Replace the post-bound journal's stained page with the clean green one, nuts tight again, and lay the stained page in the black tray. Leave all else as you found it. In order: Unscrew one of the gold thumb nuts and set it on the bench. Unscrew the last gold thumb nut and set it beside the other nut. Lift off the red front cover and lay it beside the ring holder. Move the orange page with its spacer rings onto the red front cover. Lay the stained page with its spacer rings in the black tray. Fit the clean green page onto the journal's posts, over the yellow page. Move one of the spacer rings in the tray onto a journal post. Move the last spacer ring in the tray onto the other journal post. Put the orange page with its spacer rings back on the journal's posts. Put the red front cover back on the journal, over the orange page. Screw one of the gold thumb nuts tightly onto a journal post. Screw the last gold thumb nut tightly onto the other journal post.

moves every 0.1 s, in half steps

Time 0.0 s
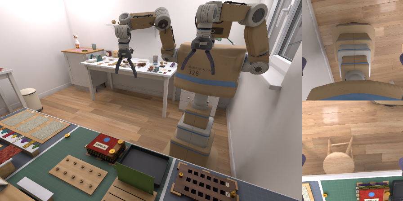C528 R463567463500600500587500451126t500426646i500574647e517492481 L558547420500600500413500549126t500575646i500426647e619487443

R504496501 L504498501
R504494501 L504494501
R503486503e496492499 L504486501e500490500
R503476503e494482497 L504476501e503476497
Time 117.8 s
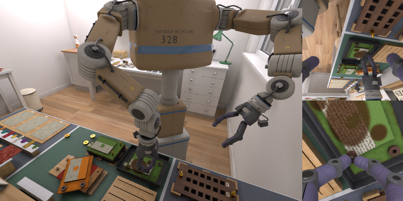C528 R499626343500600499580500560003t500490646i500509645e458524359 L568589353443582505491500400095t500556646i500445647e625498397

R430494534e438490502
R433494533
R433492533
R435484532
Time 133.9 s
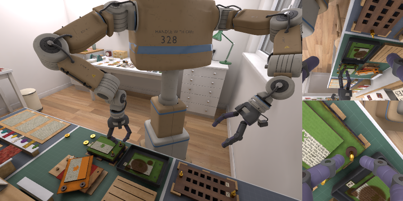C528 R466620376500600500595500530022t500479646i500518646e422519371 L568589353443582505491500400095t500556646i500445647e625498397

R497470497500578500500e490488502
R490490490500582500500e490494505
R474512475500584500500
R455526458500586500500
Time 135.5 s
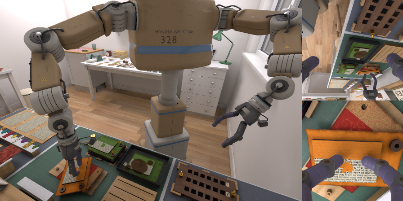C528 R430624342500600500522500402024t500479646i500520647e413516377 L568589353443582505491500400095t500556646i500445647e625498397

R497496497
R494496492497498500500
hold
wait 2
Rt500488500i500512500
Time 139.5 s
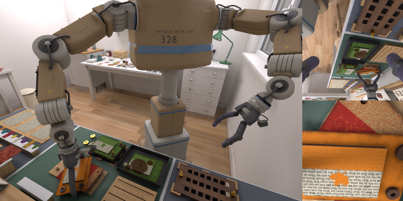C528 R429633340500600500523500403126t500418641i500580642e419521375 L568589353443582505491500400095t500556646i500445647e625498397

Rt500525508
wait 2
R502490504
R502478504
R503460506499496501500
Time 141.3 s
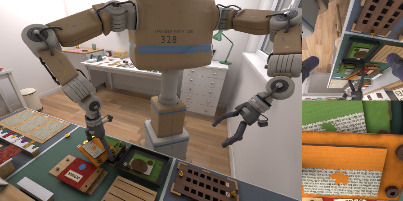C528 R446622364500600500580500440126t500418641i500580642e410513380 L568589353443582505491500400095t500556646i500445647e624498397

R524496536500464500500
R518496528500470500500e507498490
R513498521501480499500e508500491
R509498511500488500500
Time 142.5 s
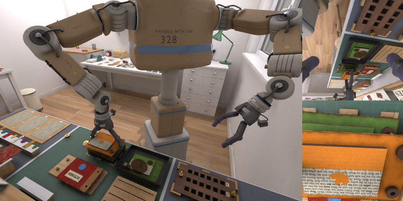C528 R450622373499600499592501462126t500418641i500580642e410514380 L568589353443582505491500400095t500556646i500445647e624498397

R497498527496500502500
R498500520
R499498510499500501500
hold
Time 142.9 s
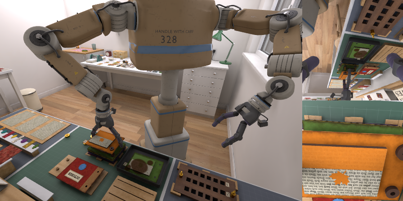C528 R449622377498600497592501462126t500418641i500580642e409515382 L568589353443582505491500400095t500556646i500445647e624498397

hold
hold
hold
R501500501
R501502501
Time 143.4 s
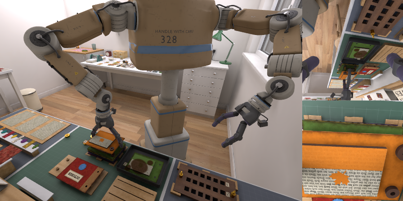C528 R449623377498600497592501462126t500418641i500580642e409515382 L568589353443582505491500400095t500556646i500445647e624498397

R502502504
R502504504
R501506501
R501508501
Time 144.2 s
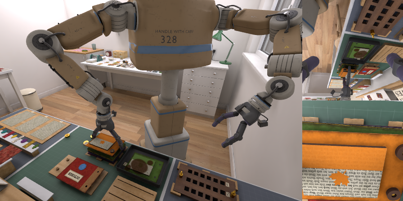C528 R449626377498600497592501462126t500418641i500580642e410517382 L568589353443582505491500400095t500556646i500445647e624498397

R500508503
R500506503
R500506503
R501508501
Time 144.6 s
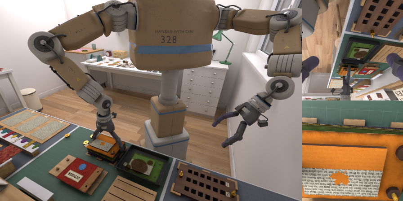C528 R449629377498600497592501462126t500418641i500580642e411519382 L568589353443582505491500400095t500556646i500445647e624498397

R503508503
R502504504
R500500503
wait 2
R501500501t500513505i500482507
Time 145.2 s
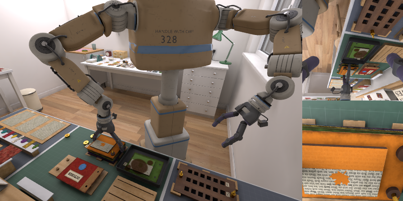C528 R449630377498600497592501462126t500418641i500581642e412519381 L568589353443582505491500400095t500556646i500445647e624498397

Rt500499500i500500501
Rt500498499i500502499
R501496501t500496497i500503497
R500490503t500489491i500511493
R500480503t500485488i500517489
R501464501t500490492i500511493
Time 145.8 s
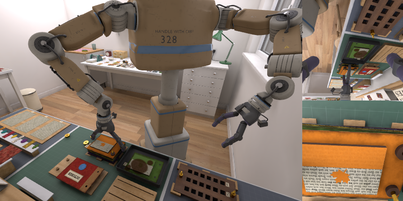C528 R449629377498600497592501462126t500407633i500592636e411519382 L568589353443582505491500400095t500556646i500445647e624498397

R501452501t500497498i500504497
R501454501
R499466499
R491482483
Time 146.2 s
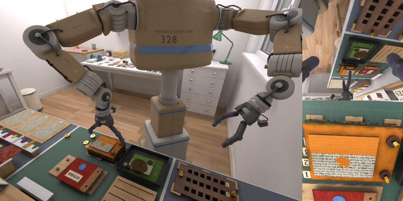C528 R449620376498600497592501462126t500403631i500596633e408514382 L568589353443582505491500400095t500556646i500445647e624498397

R483492465501500499500
R470496439
R457498417501500499500
R453498407501500499500
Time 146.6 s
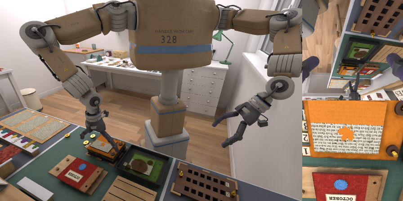C528 R442620364499600498592500462126t500404631i500596633e407511382 L568589353443582505491500400095t500556646i500445647e624498397

R451498403501500499500e519494474
R460502419501500499500
R470508439
R480530465500502500500
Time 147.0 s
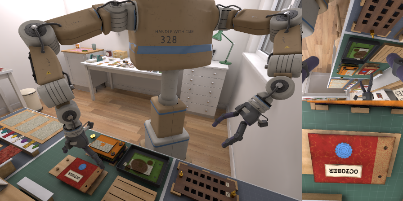C528 R434621347500600500592500462126t500404631i500596633e411511377 L568589353443582505491500400095t500556646i500445647e625498397

R492546485
R499542499
R500528503
R502512504
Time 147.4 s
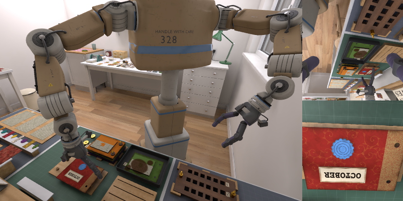C528 R432629343501600500592499461126t500404631i500596633e416517375 L568589353443582505491500400095t500556646i500445647e625498397

hold
hold
hold
R500508503t500513510i500488509
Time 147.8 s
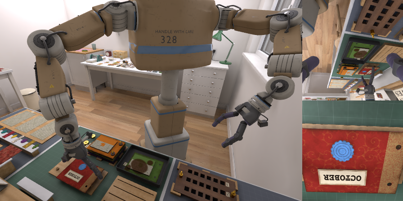C528 R432631343500600500592500461126t500404631i500596633e416517375 L568589353443582505491500400095t500556646i500445647e625498397

R500518503500498500500
R500514503t500513509i500489507
R501504501t500510507i500490506
R501498501t500504502i500491504
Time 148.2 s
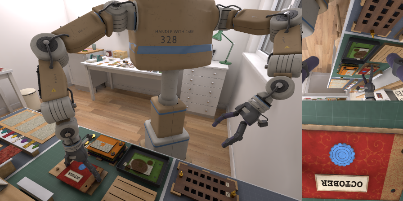C528 R432634343500600500592500462126t500417641i500585641e418519375 L568589353443582505491500400095t500556646i500445647e625498397

Rt500502500i500491504
Rt500511504i500476509
Rt500523508i500462510
Rt500526508i500458509
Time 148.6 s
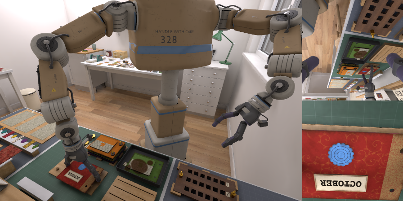C528 R432634343501600500592499462126t500418641i500580643e418519375 L568589353443582505491500400095t500556646i500445647e625498397

R502498504500500503500t500527509i500458509
Ri500458509
Rt500526508
Rt500527508
R500500503
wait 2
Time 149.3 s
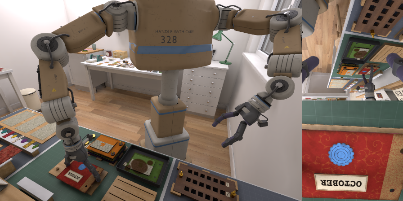C528 R432634343500600500592500462126t500418641i500580643e418519375 L568589353443582505491500400095t500556646i500445647e624498397

R500490503
R502478504
R504462507
R509450514500500500500
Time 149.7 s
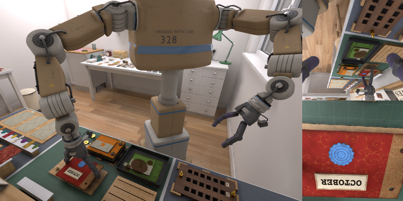C528 R432630344500600500592500462126t500418642i500580643e416517375 L567589353443582505491500400095t500556646i500445647e625498397

R515448525
R525454540
R539472558
R546488571
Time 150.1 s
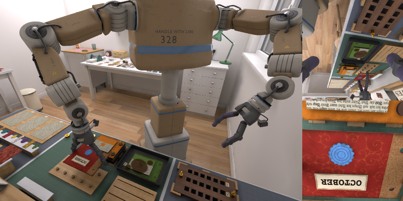C528 R439621354500600499592500462126t500418642i500580643e410512379 L568589353443582505491500400095t500556646i500445647e625498397

R551494575
R549496573t500527508i500459509e506506497
R542496561
R530496544
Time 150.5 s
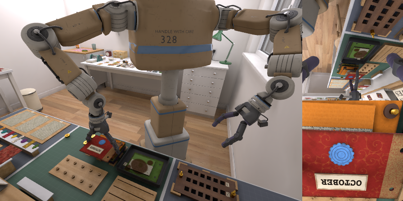C528 R448621367500600499592500462126t500419642i500580643e410513380 L568589353443582505491500400095t500556646i500445647e625498397

R518498531
R510498515
hold
hold
hold
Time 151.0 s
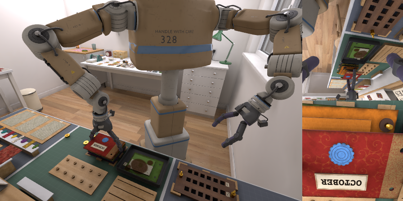C528 R450621370500600500592500462126t500419642i500580643e410514380 L568589353443582505491500400095t500556646i500445647e624498397

R499498510
R498498520
R497498530497500500500i500460509
R497500533
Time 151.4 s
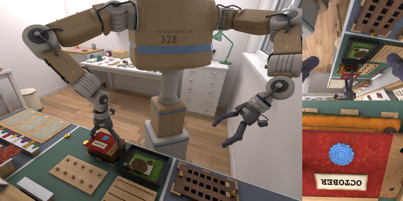C528 R450621374500600499592500462126t500419642i500580643e409514381 L568589353443582505491500400095t500556646i500445647e624498397

R498500526497500500500
R499498518
R499498510
R500498506
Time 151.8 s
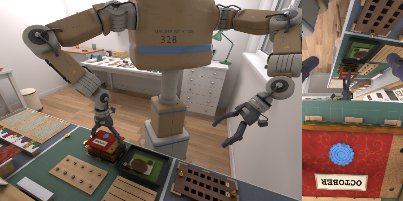C528 R449622377500600498592500462126t500419642i500580643e408514383 L568589353443582505491500400095t500556646i500445647e624498397

hold
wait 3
R501500501497500500500t500528508i500461509
R501502501
R500504503
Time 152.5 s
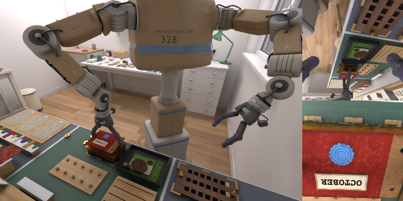C528 R449622377500600497592499462126t500419642i500581642e408514383 L568589353443582505491500400095t500556646i500445647e624498397

R500504503
R503506503
R503508503
R500508503
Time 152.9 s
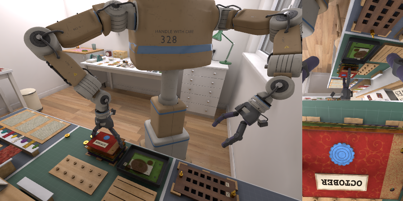C528 R449624377500600497592499462126t500419642i500581642e409515383 L568589353443582505491500400095t500556646i500445647e624498397

R500508503
R501508501
R501506501
R500506503
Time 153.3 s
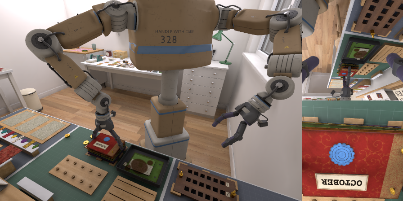C528 R449627377500600497592499462126t500419642i500581642e409517383 L568589353443582505491500400095t500556646i500445647e624498397

hold
hold
hold
R502498504
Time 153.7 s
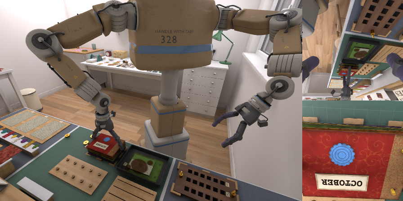C528 R449627377500600496592498462126t500419642i500581642e409517383 L568589353443582505491500400095t500556646i500445647e624498397

R500496506
R499496504
hold
hold
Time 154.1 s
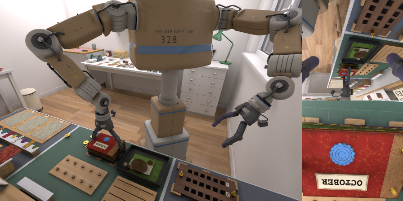C528 R449627377500600497592499462126t500420642i500581642e409517383 L568589353443582505491500400095t500556646i500445647e624498397

hold
R503498500
hold
R504496501
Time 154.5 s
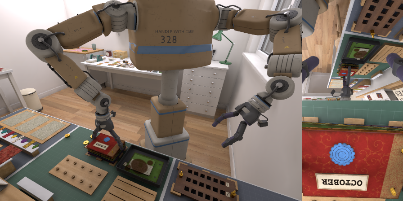C528 R449627377500600497592499462126t500420642i500581642e409517383 L568589353443582505491500400095t500556646i500445647e624498397

hold
R504498504
R502498504
R499498504
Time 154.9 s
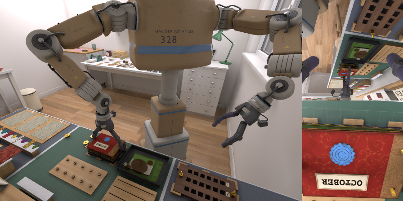C528 R449627377500600497592499462126t500420642i500581642e409517383 L568589353443582505491500400095t500556646i500445647e624498397

hold
hold
R500500503
hold
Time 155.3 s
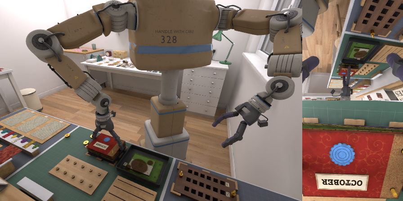C528 R449627377500600497592499462126t500420642i500581642e409517383 L568589353443582505491500400095t500556646i500445647e624498397

R501498501
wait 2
Rt500521507i500470509
R501500501t500507503i500490504
Rt500499499i500501499
R500496503t500497498i500503498
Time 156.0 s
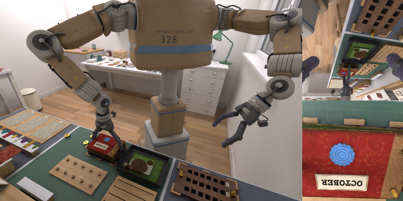C528 R449628377499600497592499462126t500418641i500583641e410517383 L568589353443582505491500400095t500556646i500445647e624498397

R500490503t500495497i500504497
R500480503t500491494i500508495
R503464503t500493495i500505496
R500452503t500497498i500502498
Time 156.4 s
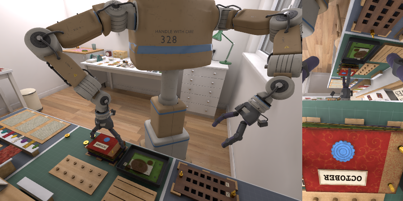C528 R449624377500600497592499462126t500410636i500589637e408515383 L568589353443582505491500400095t500556646i500445647e624498397

R500456503
R500468503
R501482501
hold
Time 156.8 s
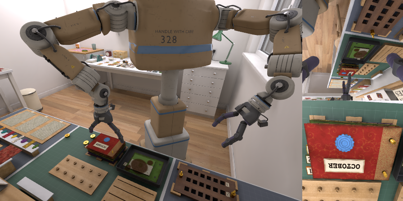C528 R449617377500600497592499462126t500410636i500589637e406512384 L568589353443582505491500400095t500556646i500445647e624498397

hold
R489498506500482500500t500506504i500496503
R475498509500460500500t500512508i500490507
R466498512499438501500i500490507
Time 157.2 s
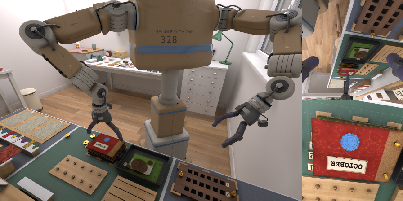C528 R446617378500600497597499476126t500415640i500586639e404510386 L568589353443582505491500400095t500556646i500445647e624498397

R462498514499420501500t500510506i500490507
R459498514501410501500t500509503i500489505
R458496513500406503500t500508502i500489503
R459496514500406503500t500506501i500488502
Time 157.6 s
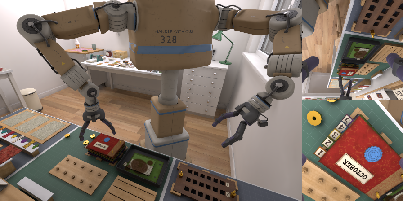C528 R438617380501600497592500539126t500428646i500572646e400506392 L568589353443582505491500400095t500556646i500445647e624498397

R462498514501410501500t500504500i500487500
R461498513500408500500t500504500i500488500
R461496513500406503500t500509500i500489500
R462496514500408503500t500509500i500489500
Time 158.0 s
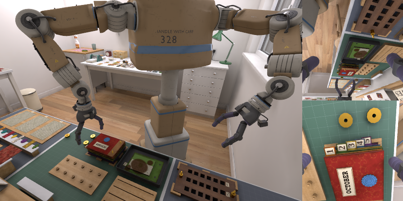C528 R429617383501600499546501589106t500435646i500558647e397502397 L568589353443582505491500400095t500556646i500445647e624498397

R461496513501410501500t500509500i500488500
R459498514501416501500t500507500i500489500
R462498514500430503500t500507500i500488500
R473496511500456503500t500508500i500488500
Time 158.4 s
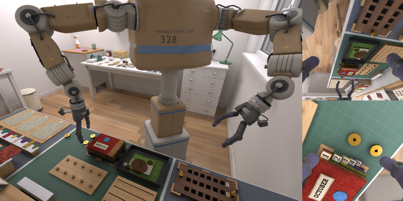C528 R421617385500600500491500600085t500444646i500546647e395498400 L568589353443582505491500400095t500556646i500445647e624498397

R486496506500482500500t500508500i500488500
R494496503500494500500t500509500i500488500
Rt500509500i500489500
Rt500509500i500495500
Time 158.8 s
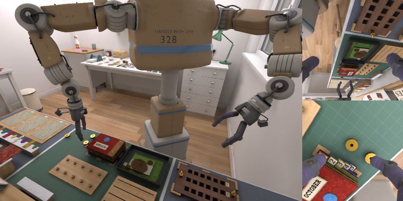C528 R418617386500600500477500597058t500456646i500531647e395498401 L568589353443582505491500400095t500556646i500445647e624498397

Rt500510500i500495500
Rt500512500
Rt500512500
Rt500505499i500491498
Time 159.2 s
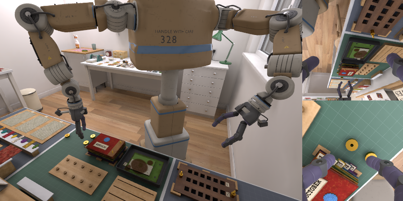C528 R418617386500600500477500597043t500467646i500527647e395498401 L568589353443582505491500400095t500556646i500445647e624498397

Rt500503500i500499500
R501510501t500502500i500501500
R501526501499500499500
R501544501
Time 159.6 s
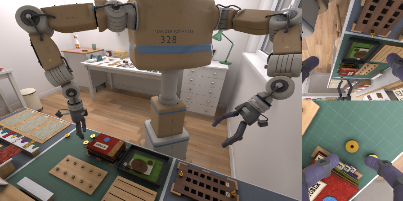C528 R418619386500600500477500597035t500473646i500524646e395500399 L568589353443582505491500400095t500556646i500445647e624498397

R501558501
R503554503
R503542503
R501526501
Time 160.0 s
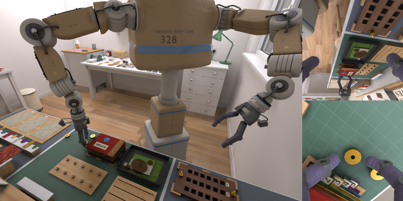C528 R418631386501600500477500597036t500474646i500526647e399509395 L568589353443582505491500400095t500556646i500445647e624498397

R500510503
R502502504
hold
hold
R499496501t500504500i500497500
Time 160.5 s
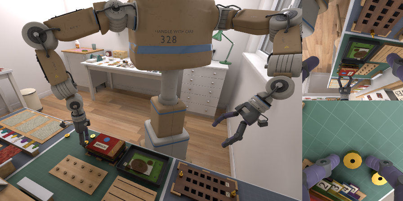C528 R418634386500600500477500597036t500474646i500526647e400510394 L568589353443582505491500400095t500556646i500445647e624498397

R499496501499500501500t500506500i500490500
hold
Rt500506500i500495500
Rt500501500
